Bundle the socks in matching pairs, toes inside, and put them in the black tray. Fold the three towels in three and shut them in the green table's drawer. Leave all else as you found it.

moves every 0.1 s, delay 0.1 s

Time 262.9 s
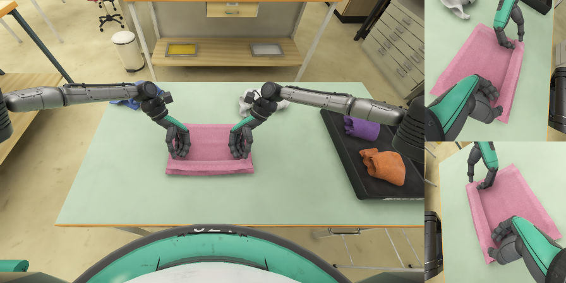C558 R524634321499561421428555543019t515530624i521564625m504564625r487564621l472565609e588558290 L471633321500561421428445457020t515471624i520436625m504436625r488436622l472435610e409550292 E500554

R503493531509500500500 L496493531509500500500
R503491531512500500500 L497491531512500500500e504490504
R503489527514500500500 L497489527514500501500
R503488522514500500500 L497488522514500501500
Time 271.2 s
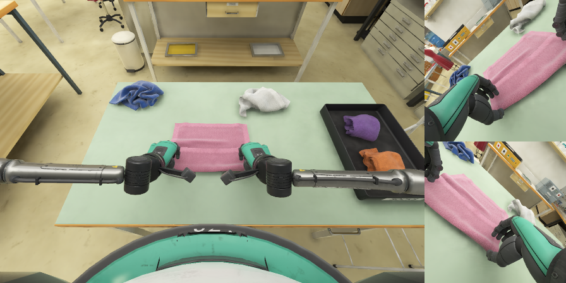C558 R526634310499600508488492599033t515523624i521571625m504571625r487571622l472574609e611564265 L469634312501600509488509401033t515477625i521429626m504429625r487428622l472426610e386556268 E500554

R499503500 L501503499
R499507500 L501507498
R499510500 L500509498
R500509500 L500509499
R500509500 L500510499
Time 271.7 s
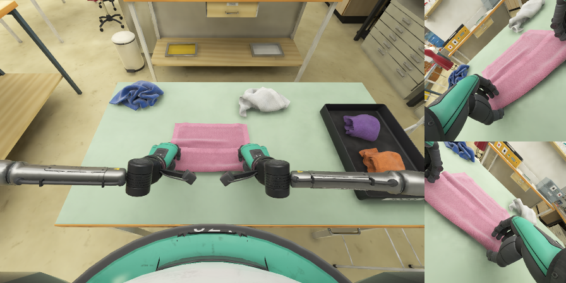C558 R526637310499600508488492599033t515523624i521571625m504571625r487571622l472574609e610565265 L469637311501600509488509401033t515477625i521429626m504429625r487428622l472426610e387558269 E500554

R500509500 L500509499
L500506499
R500502500 L500502500
Lm500501500
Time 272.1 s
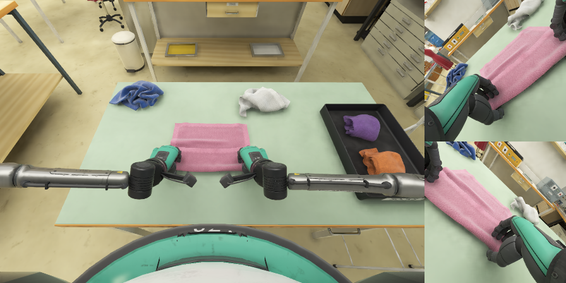C558 R526640310499600508488492599033t515523624i521571625m504571625r487571622l472574609e609566265 L469640311501600509488509401033t515477625i521429626m504429625r487428622l472426610e388559269 E500554

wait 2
Rt500503500i500499500m500498500r500497500l500498500 Lt500495499i500503499m500503500r500503500l500502500
R500500499501500500500t500505500i500496500m500496500r500495500l500495500 L500501500500500500500t500493500i500506500m500505500r500505500l500504500
R500500499502500500500m500496500r500495500 L500501500501500500500i500505500r500505500l500504500
Rt500504500i500496500m500496500r500495500l500495500 L499501499502500500500t500496500i500504500m500505500r500505500l500505500
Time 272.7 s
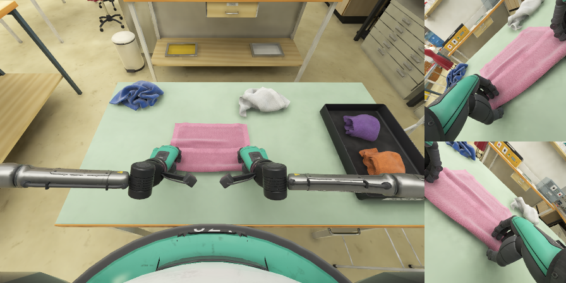C558 R526640310499600510488490599027t515526624i521569625m504569625r487568622l472571609e609567264 L469640311502600510488510401025t515472625i521432625m504432625r488432622l472429610e388559268 E500554

R500501500502500500500t500504500i500496500m500496500r500495500l500495500 Lt500495500i500505500m500505500r500505500l500506500
Rt500504500i500496500m500496500r500495500l500494500 L499502499502500500500t500495500i500505500r500505500l500506500
R500501499502500500500t500504500i500496500m500496500r500495500l500494500 L500502499502500500500t500495500i500505500m500505500r500505500l501506500e501500502
R500500499503500501500t500504500i500496500m500496500r500495500l501494500 L500502498502500500500t500495500i500506500m500505500r500505500l501507500
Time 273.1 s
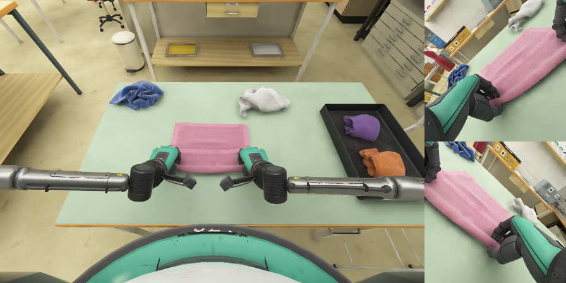C558 R526640311499599512488488599019t515531624i521564625m504564625r487562622l472564610e609567264 L469640311502599513488513402015t515467625i521437626m504437625r487438622l472436610e388560268 E500554

R500501499503500501500t500504500i500496500m500495500r500495500l501494500 L500502498503500500500t500494500i500506500m500505500r500506500l500506500
R500501499504500500500t500505500i500495500m500495500r500494500l500494500 L499502498503500499500t500493500i500506500m500505500r500506500l500506499
R500501499505500500500t499505500i500495500m500495500r500494500l500494500 L499502499504500499500t500492499i500507499m500506500r500506500l500506499
R500501499505500501500t499506500i500494500m500494500r500494500l500494500 L499503499505500500500t500490499i500508499m500506500r500506500l500506500
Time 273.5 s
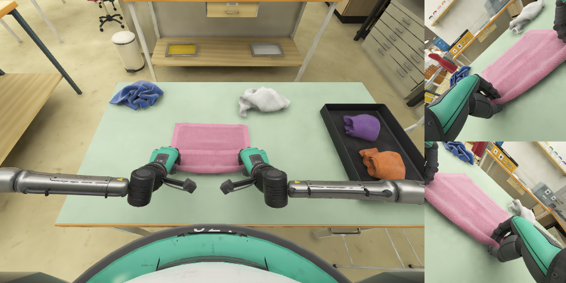C558 R526640310498598518488482598012t516534625i521561626m504561626r487555622l472557610e609568263 L469639311503598518488518402008t515465626i521442626m504441626r487445622l472443609e387560268 E500554

Rt500507499i500493499m500494499r500494500l500494500 Lt500494498i500509499m500507499r500506499
Rt500509499i500494499m500494499r500494500l500495499 Lt500492498i500505499m500503499l500503500
Rt500504499i500498499m500493499 L499503500500499500500t502477492i499513495m501507497r500504500l500503500
Lt504463483i498520491m501510495
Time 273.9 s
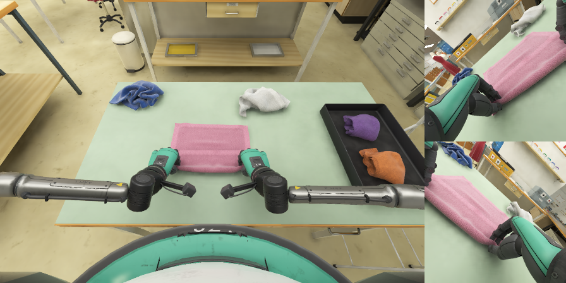C558 R525640310497598521488478597007t515535626i521558626m504556626r487548622l472549609e610568262 L469639311503598522488522403005t514464626i521444627m504444626r487451622l472449609e388561267 E500554

Rt501513496i499493498m500497498r500502499l500502500 L499503500500500500500t506454474i498526487m501513493r500502500
Rt503528489i499485495m501494496 Lt506456475
Rt505541480i498478491m501490494r500502500 Lt505458476i495524488
Rt505544476i498476489m501488494
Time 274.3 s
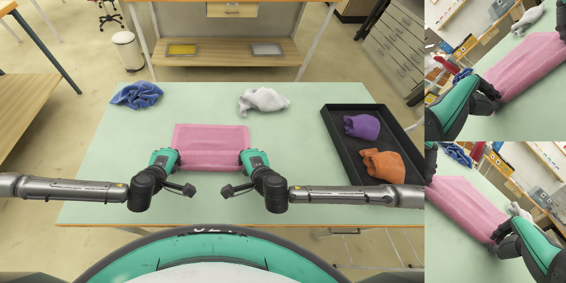C558 R525640310497598521488478597004t516538625i522557626m504556626r487549621l472551609e610568262 L469639311503597522488522403000t514459625i522445627m504444626r487453622l472451609e388561267 E500554

hold
Ri492480490
Ri495478490m500487494
Ri496477489
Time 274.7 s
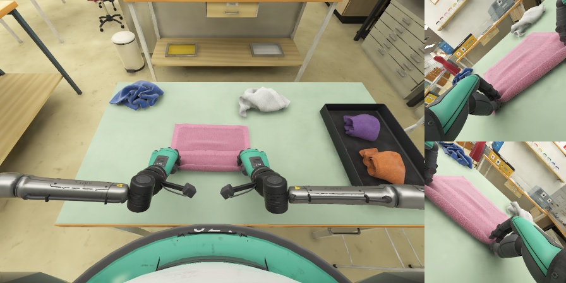C558 R525640310497598521488479597001t515541625i523557626m504556626r487549622l472551609e610568262 L469639311503597522488522403000t514458625i521444627m503444626r487453622l472451609e388561267 E500554

hold
Rr500499500
hold
R502497501 L498499500
R502492501499501499500 L498493501498500500500
